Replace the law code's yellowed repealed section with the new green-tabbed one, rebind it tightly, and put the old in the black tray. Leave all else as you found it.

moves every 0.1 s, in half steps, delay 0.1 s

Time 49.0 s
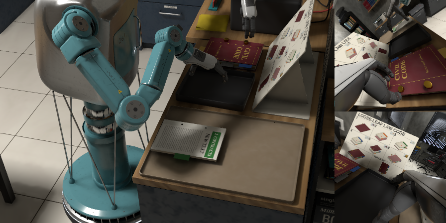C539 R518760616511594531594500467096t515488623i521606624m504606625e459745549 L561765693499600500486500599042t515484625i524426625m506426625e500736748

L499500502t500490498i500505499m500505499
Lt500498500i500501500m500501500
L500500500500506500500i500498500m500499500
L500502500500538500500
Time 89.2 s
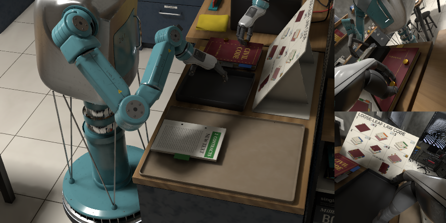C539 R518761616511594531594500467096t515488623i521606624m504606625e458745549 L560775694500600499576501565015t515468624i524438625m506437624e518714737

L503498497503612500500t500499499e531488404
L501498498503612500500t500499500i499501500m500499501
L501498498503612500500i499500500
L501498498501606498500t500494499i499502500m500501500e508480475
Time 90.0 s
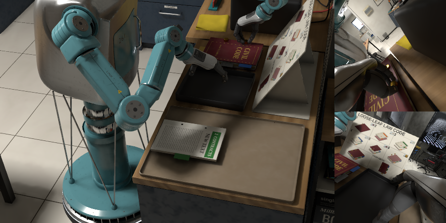C539 R518761616511594531594500467096t515488623i521606624m504606625e458745549 L560774693499600500599500483010t514465624i524439625m506441624e525710715

L499500502503386500500t503487496
L499500502502386501500t505488496
L497500503500386500500t507491497i499504498m500501499
L496500505500386500500t508494499i499503499m500499500
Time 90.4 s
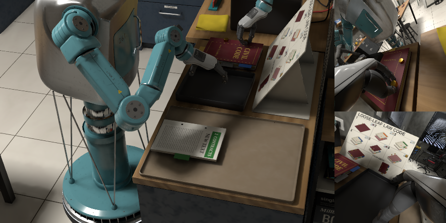C539 R518761616511594531594500467096t515488623i521606624m504606625e458745549 L561775693500600501580500560008t510464623i524440625m506442624e522711729

L497498503500386500500t508496499m500498500
L497498503500386500500t509495499i499504499m500499500e435484599
L496498502498392499500
L496498499498398499500t506491498i499505499m500502500
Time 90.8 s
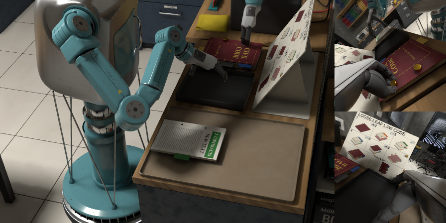C539 R518761616511594531594500467096t515488623i521606624m504606625e458745549 L560775694499600502511498599010t513465624i524439625m506441624e510710751

L498496496496440499500t502495499i499503499m500501500
L500496497496512499500t497499500i500499500m500501500
L501498498497562500500t498500499i500498500m500499499
L503498497499580502500t499501499i500498500m500498499e544512448
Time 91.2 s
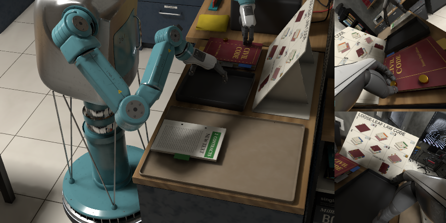C539 R518760616511594531594500467096t515488623i521606624m504606625e458745549 L560775694499600501490499599012t514467625i524439625m506441624e504709758

L503498497500582500500t502498499i500503500m500500501
L501498498498582499500t502494499i500502500m500500501
Lt502488498i499504499m500503500
L500500500500484500500t501484496i499506498m500505498
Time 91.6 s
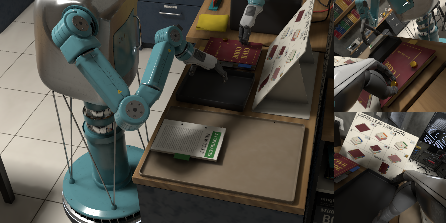C539 R518761616511594531594500467096t515488623i521606624m504606625e458745549 L560774694500600500544500590013t515467624i524439626m506440625e513711747

L498500499502438501500e466486550
L497498497500422500500t501487496i499507498
L498498496500420500500t503490497i499505498m500502499
L498498496498418499500t505492498i499503499m500501500
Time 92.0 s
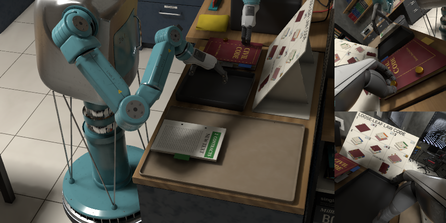C539 R518761616511594531594500467096t515488623i521606624m504606625e458745549 L560775694500600501503499600009t512465624i524440625m506442624e508710753

L500498497498428499500t505494498i499502499m499500500
L497496497498446499500t506495499i500501500m500499501
L498496496498462499500t506496500
L498494496498476499500t507495499
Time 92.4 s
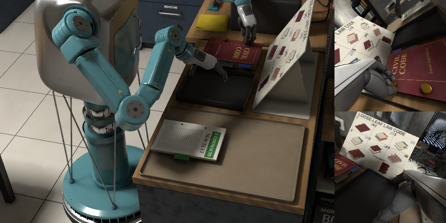C539 R518760616511594531594500467096t515488623i521606624m504606625e458745549 L560774694500600501457499590010t512466624i524439625m506441625e501707761

L500492497500486500500t505494499
L500490497t504495499m500499500
L500488497t502496499i499501500
L501488498500500500500
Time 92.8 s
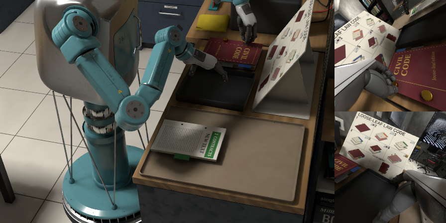C539 R518760616511594531594500467096t515488623i521606624m504606625e458745549 L560773694500600500449500586011t515466625i524440625m506440625e499706763

Lt499500500i500501500
L502498501t499502500
hold
hold
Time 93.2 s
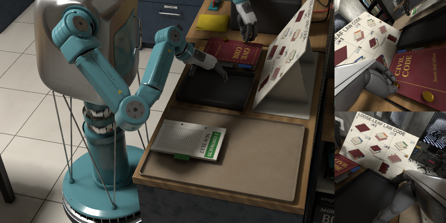C539 R518760616511594531594500467096t515488623i521606624m504606625e458745549 L560771693500600500449500586010t515465624i524441625m506440625e499706763

hold
Lt500503500i500497500m500498500
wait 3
Lt500503500i500497500m500497500
hold
hold
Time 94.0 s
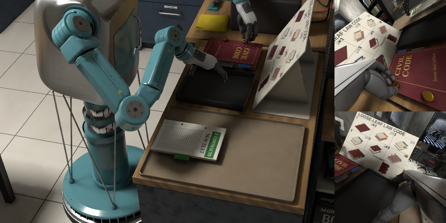C539 R518760616511594531594500467096t515488623i521606624m504606625e458745549 L560771693500600500449500586016t515469624i524438625m506438625e499706763

hold
Lt500503500i500497500m500497500
L500498500
L500494500t500503500i500497500m500496500
L499486502t500504500i500496500m500496500
L499484502i500497500
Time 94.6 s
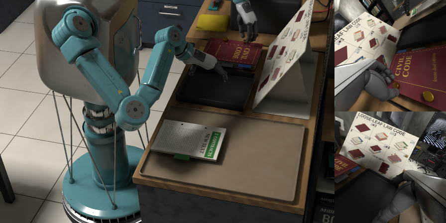C539 R518760616511594531594500467096t515488623i521606624m504606625e458745549 L560771693500600500449500586026t515473624i524433625m506433625e499705763

L499488502
L500496500
hold
hold
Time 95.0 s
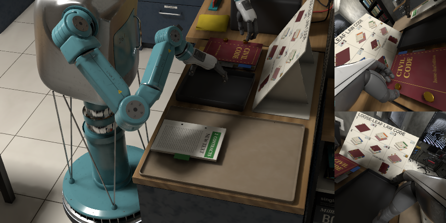C539 R518760616511594531594500467096t515488623i521606624m504606625e458745549 L560769694500600500449500586032t514476624i524430625m506430625e499705763

L500508500t501499500
L499514502t501495500i500502500m500502500
L499516502500506500500t500498500
L500514500498514499500t500498500i500501500m500501500
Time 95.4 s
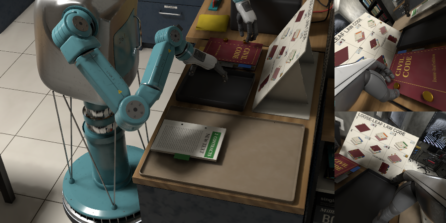C539 R518760616511594531594500467096t515488623i521606624m504606625e458745549 L560770694499600500449499586028t515474624i524431625m506430625e499705763

L500512497498522499500t500494498i500503499m500503499
L500512497500526500500t500496500i500504500m500504500
L500512500500530500500
L500510500500528500500i500503501m500504501
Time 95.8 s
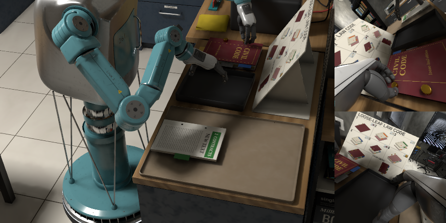C539 R518760616511594531594500467096t515488623i521606624m504606625e458745549 L560773693500600500464500593021t515470624i524434625m506434625e500707762

L500506500500516500500t500498500i500504500m500504500
Lt500497500i500505500m500505500
L500502500500502500500t500501500i500501500m500501500
Lt500496499i500502499m500502499
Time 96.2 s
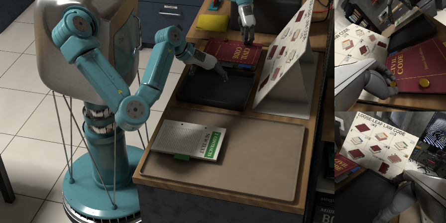C539 R518760616511594531594500467096t515488623i521606624m504606625e458745549 L560774694500600500474500597014t515468624i524439625m506439625e502708760

L500500500t501490497i499505498m500505498
Lt501486496i499507498m500507497
hold
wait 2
L500500500502540501500t501491498i499504499m499504499
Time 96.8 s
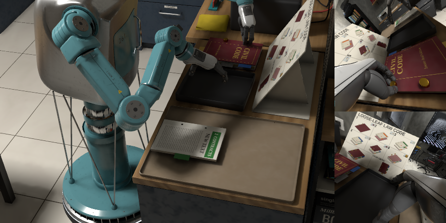C539 R518760616511594531594500467096t515488623i521606624m504606625e458745549 L560774694500600500475500597011t515466624i524441625m507440624e502708760

L502500501502580501500t500497499i500501499m500501499
L503500500500596500500t500501500i500500499m500499500e554514436
L501500498500598500500t499502500i500499500
L500500500500598500500m500499500
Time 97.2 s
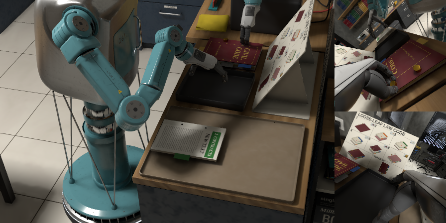C539 R518760616511594531594500467096t515488623i521606624m504606625e458745549 L560774694500600500529500596013t516467624i524439625m507440625e509711752

L500500500500598500500
L501500498502598501500e546498405
L501500498502598501500
L503498500503598500500
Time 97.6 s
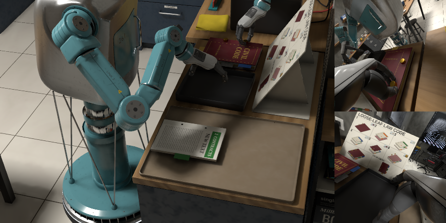C539 R518761616511594531594500467096t515488623i521606624m504606625e458745549 L560775693500600499585501552015t515468624i524439625m507439625e520713733

L502498501503598500500
L500500500503598500500e514486446
L500500500501594498500t500499501i500499500m500501501
L502500501501578498500t500497500i499501500
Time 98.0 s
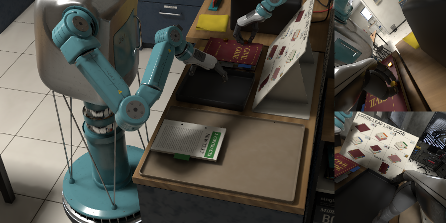C539 R518761616511594531594500467096t515488623i521606624m504606625e459745549 L560774693500600499599500483015t515468624i524438625m507439625e524711718

L502500501501562498500t501492498i499504499m500503499
L500500500503552500500t501487496i499507498m499505497
L498500499502520501500t501490496e497506500
L497500500500456500500t500491497e499504502
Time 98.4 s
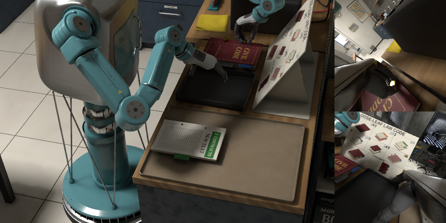C539 R518760616511594531594500467096t515488623i521606624m504606625e459745549 L560774693500600500582500443010t516465624i524440625m506440624e525709716

L499500502500406497500t500493498i499505499m500503499
L499498502501388498500t500490497e494504526
L499500502500386500500t501489497i499505499m500504499
L500500500500388500500t502487496i499506498
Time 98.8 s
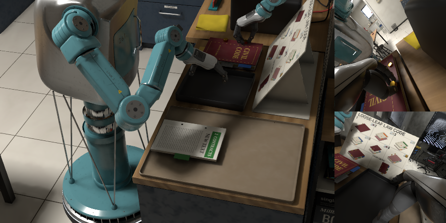C539 R518760616511594531594500467096t515488623i521606624m504606625e458745549 L560774693501600501600499505010t515466624i524440625m506440624e524711719

L499500502497388500500m500505498
L499500502498386499500t501488496
L499500502498386499500e448498608
L497498500498386499500
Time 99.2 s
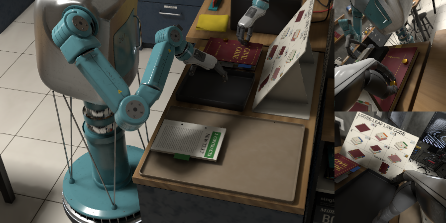C539 R518761616511594531594500467096t515488623i521606624m504606625e458745549 L560775694501600501564499577009t515465624i524441625m506441624e518713737

L497500500497388500500
L497498500498392499500
L498498499498414499500t501492498i499504499m500503499
L498498499496492499500t500498500i500501500m500501500
